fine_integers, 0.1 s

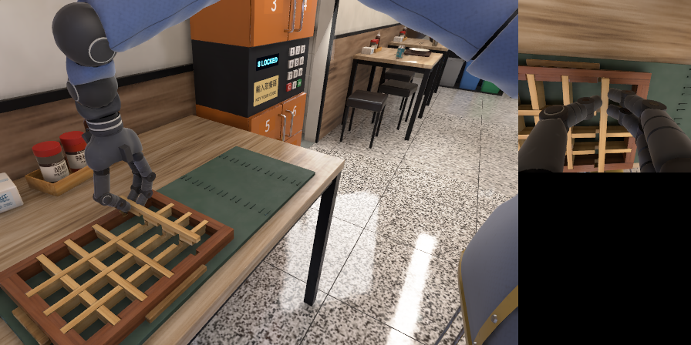R 827 -27 79, -1 -9 -100, -15 -98 9, 6, tips 0 -15 175, 15 13 178, -15 14 177. Base. Camera 344 367 489, 34 -79 -50, -91 -42 4
82749,-2749,7927,30445,-2341,-34,559,0,-1485,17549,1517,1293,17762,-1517,1355,17733,0,0,0

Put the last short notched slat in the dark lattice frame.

82740,-2574,7793,30487,-2475,-60,0,0,1047,16231,1517,-795,16811,-1517,-659,16799,6,0,-3
